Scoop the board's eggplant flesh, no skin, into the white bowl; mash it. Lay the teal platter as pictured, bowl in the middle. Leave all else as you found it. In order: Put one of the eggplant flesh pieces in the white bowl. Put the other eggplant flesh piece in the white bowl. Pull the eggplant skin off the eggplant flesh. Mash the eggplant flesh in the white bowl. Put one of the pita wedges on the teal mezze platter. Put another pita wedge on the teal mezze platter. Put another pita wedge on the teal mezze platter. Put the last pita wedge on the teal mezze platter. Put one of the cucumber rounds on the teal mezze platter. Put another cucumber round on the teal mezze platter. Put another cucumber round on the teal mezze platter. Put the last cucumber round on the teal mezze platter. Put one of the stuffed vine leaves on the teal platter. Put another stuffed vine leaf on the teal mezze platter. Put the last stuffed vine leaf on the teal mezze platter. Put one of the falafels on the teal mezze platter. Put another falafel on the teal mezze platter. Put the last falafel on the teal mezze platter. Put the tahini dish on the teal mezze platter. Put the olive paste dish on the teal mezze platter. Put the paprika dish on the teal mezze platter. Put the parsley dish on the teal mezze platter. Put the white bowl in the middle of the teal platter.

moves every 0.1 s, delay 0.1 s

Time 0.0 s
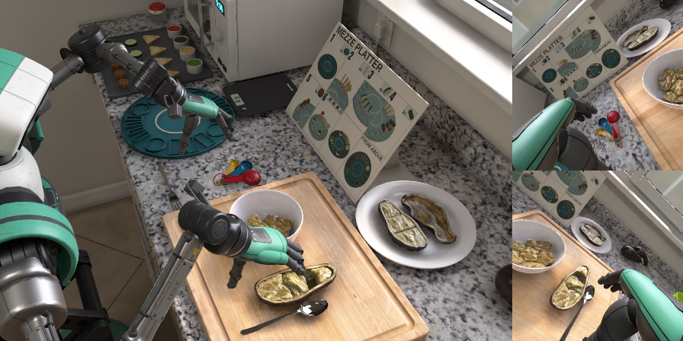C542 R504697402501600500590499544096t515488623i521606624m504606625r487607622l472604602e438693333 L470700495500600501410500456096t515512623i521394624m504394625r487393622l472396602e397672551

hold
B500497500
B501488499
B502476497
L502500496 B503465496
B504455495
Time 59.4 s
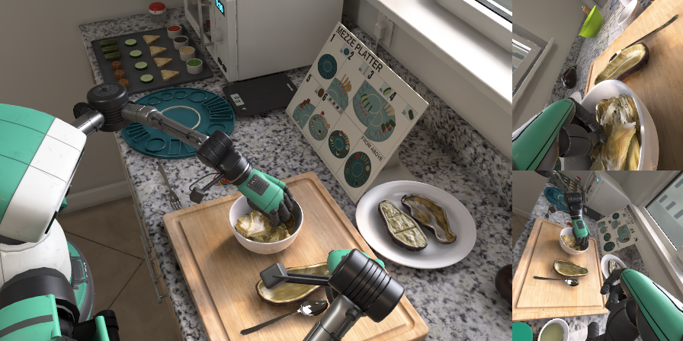C542 R530669365500600500511500599029t516516607i516578608m506543575r490541566l479539559e477669301 L510727457528595516421513560000t514444620i521456622m503451625r487449621l472447609e411691516

L495481495496496500500t504486491i498512495m501510495
L496476491488490498500
L498481487479482497500i499512495
L501497487478481497500i499513495
L505509489482485498500t506486491
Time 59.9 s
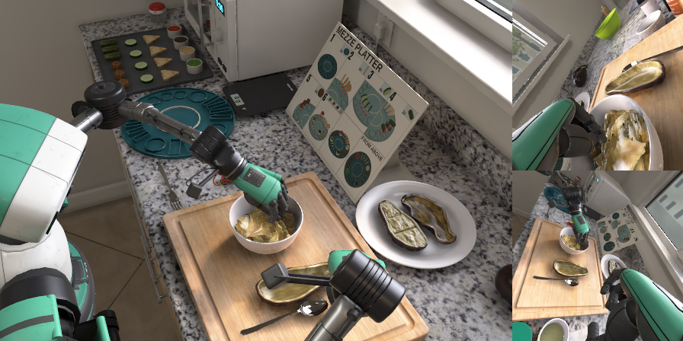C542 R531669365500600500511500599029t516516607i516578608m506543575r490541566l479539559e477669301 L509720453529596505414524545000t512443619i520456622m502453625r487453621l472451609e410690517

L508518493489491499500t504506502i501499500m502499499r500496500l500496500
L509522496t503513505i500496501m502497500
L506517498t502513506i501495500
Lt505485492i498514492m502509496r500502500l500503500
L496496500500499502500i498514493
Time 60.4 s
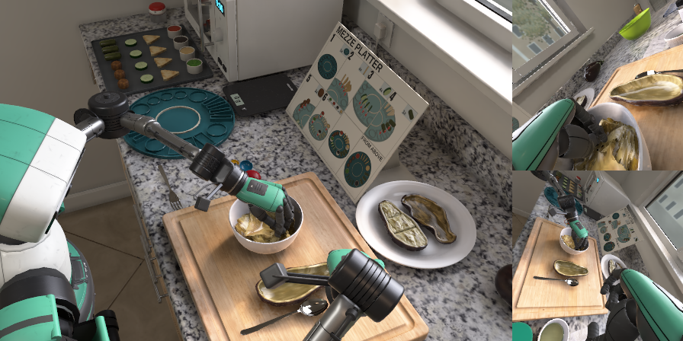C542 R530669365500600500511500599029t516516607i516578608m506543575r490541566l479539559e477669301 L512726450532594492409533527000t513445619i521455623m503452624r487450621l472448609e410697516

L491482501499498504500i498514494r500503500
L486478500496495513500e503481500
L482484498492491524500
L483497495492491525500
L488511494495493519500i498513494
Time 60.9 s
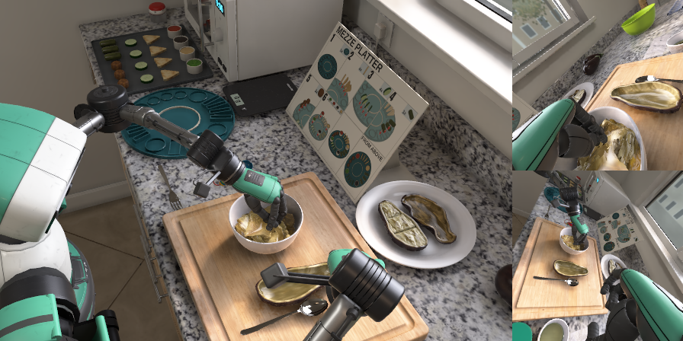C542 R531669365500600500511500599029t516516607i516578608m506543575r490541566l479539559e477668301 L506720449516598488403518518000t514444619i521456623m504452625r487453621l472451609e412691516

L494519495497496511500t502497499i500503498m500502498r500496500l500496500
L497522496499498505500t501503503i500499499m499501499
L499516497t500513507i501494500m499498501
Lt502499500i499506496m500505499r500503500l500502501
L500494504505500500500t504489493i498513494m501508497
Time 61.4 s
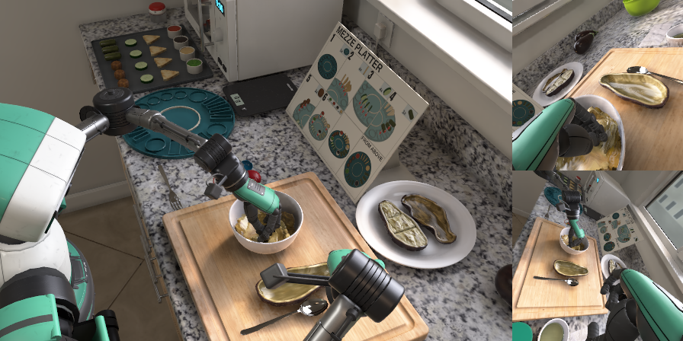C542 R531669365500600500511500599029t516516607i516578608m506543575r490541566l479539559e477668301 L502727447499598483401501510000t513443620i522454623m503452625r487450621l472448609e415693514

L501479510511500499500t504485490i497515494m502509496
L503481517519500498500e507478497
L503496520526500496500
L501515516522501497500t506485491i499514494m502509495
L501524510
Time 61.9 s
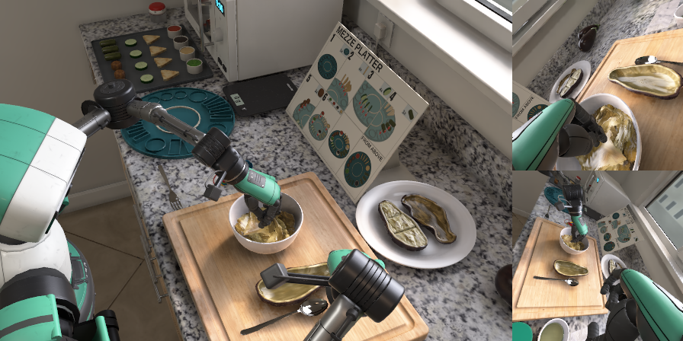C542 R531669365500600500511500599029t516516607i516578608m506543575r490541566l479539559e477669301 L503723454501600507401500510000t513443619i520455623m503453626r487453621l472451610e418686513

L500521506503500500500t503510504i500497501m501498499r500496500l500496500
Lt506485491i498516492m503508495r500500501l500500499
L500496499500501499500
L501480495498502497500i498515492r500502500l500502500
L505481494496505492500i497514493m499509496
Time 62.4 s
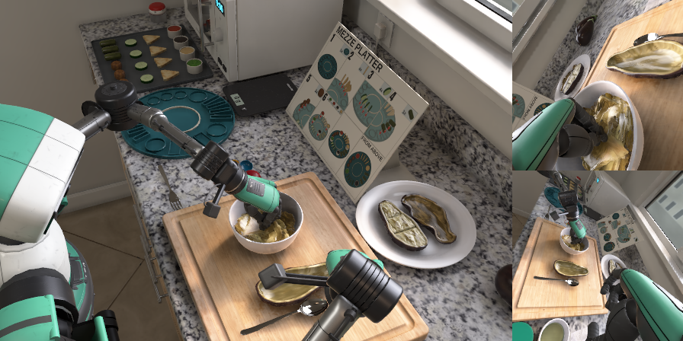C542 R530669365501600500511500599029t516516607i516578608m506543575r490541566l479539559e477669301 L503727456503598517401501511000t515444619i522455624m506453625r487452622l472450609e418687513

L509494495495508488500
L507505497496507490500
L503504499497504494500
Lt500508504i499497500m498497500r500496500l500496500
Lt499510505i500496500m498497501
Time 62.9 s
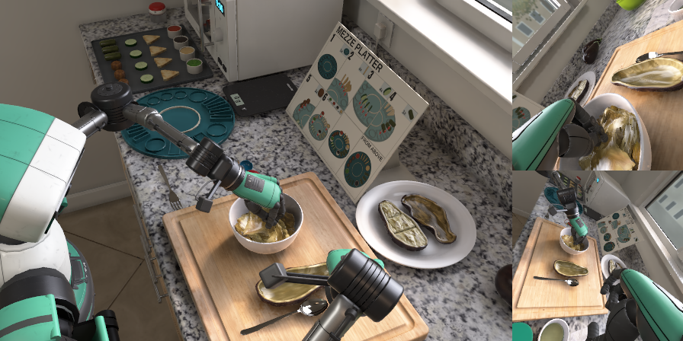C542 R530669365500600500511500599029t516516607i516578608m506543575r490541566l479539559e477669301 L507724454518598510403516520000t515444619i522455624m506454625r487453621l472451609e414689515

Lt500509505i500496499m498497501
L501506501t500512505i501496500m499498501
L503516502t499513505i501497501m499498501e501503499
L503518502t499513504i502497502
L502510501t500505501i500504500m500504500r500504500l500504500
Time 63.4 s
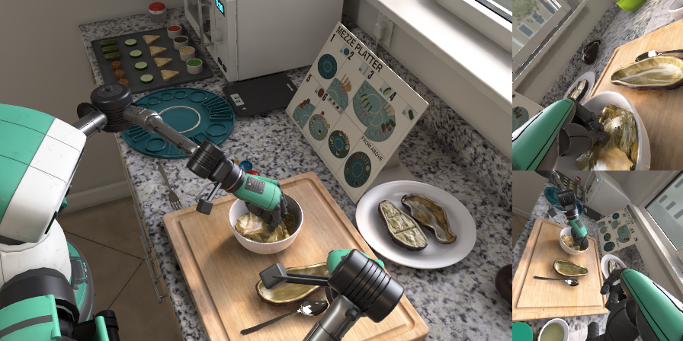C542 R530669365500600500511500599029t516516607i516578608m506543575r490541566l479539559e477669301 L508727454519598510404517520000t514443620i522454622m503453625r487449621l472447609e414690515

L498497499499504501500t502494496i499509497m501506499
L495481495496510501500t503484490i498513494m501508497
L494479492492519501500t503484490i496511495
L495490490489528501500t504486491
L498509491490525500500i499513494m502507496
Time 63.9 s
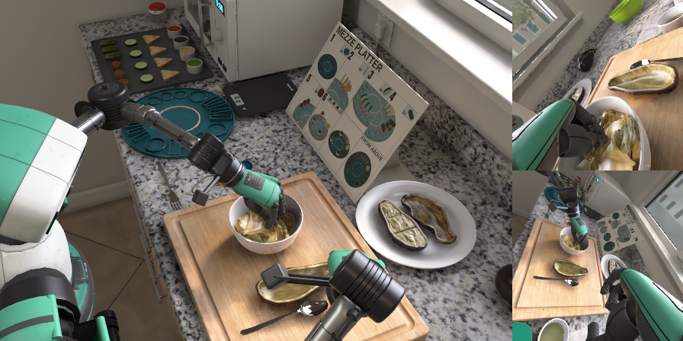C542 R531669365500600500511500599029t516516607i516578608m506543575r490541566l479539559e477669301 L507722452519598502407518532000t512442618i520456622m503455625r487453621l472451609e412689516

L503521494
L504520496498503500500t503507504i502499500m501497499r500496500l500496500
L503511498t504498500i500507496m502504497r500500501l501500500
L498498500500501502500t505488493i499512493m502505497r500499501
L494483503500503504500t505486492i497513494m501506497l500502500e499489501
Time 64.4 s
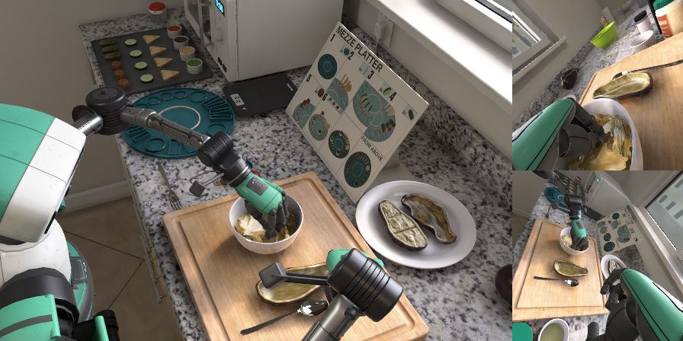C542 R530669365501600500511500599029t516516607i516578608m506543575r490541566l479539559e477669301 L507727449519598489416522550000t513442619i522456623m503455623r488453620l472449609e410694517

L489477504500509511500t504487492i497512495m501506497
L483480504501517521500
L480494501501520524500i498515492
L483507499500517519500
L488517499500510511500t501513506i501496500m499490504r500496500l500496500
